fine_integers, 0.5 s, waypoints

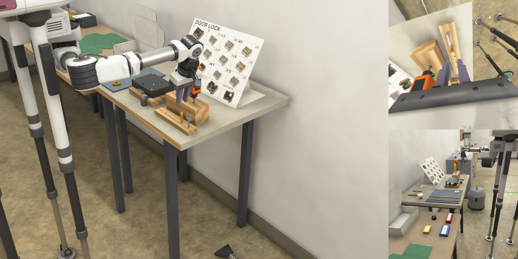R 519 -348 1001, -1 25 -97, -100 -1 0, 21. Base. Camera -291 -1459 1691, 53 68 -51, 79 -62 0
51870,-34814,100123,-20994,20761,2716,2088,0,0,0

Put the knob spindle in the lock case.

51839,-34800,94395,-21008,20772,2688,2088,4,3,-1
